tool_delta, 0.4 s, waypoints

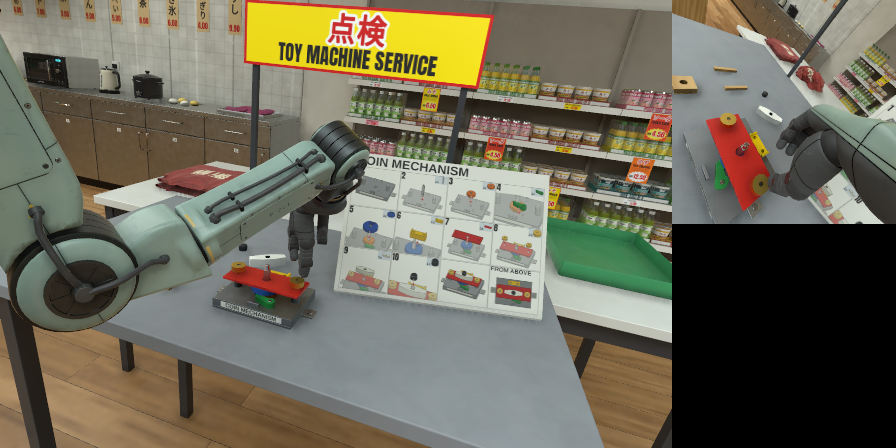R -29 332 674, 0 100 0, -20 0 98, 42, tips 20 25 149, 31 86 150, 9 86 149, -13 48 80. Base. Camera 419, 4 35 93, 99 -10 0

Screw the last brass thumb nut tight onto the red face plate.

R512464503500501500499t499501500i500499500r500500500 B500500500
